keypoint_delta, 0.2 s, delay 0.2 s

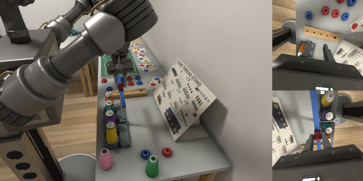R -70 412 636, 0 100 0, -95 0 -31, 27. L -100 433 908, 0 100 0, 98 0 18, 38. Base. Camera 675, 0 57 82, 100 -1 0

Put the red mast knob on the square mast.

R500502499472500475527501527 L500500500
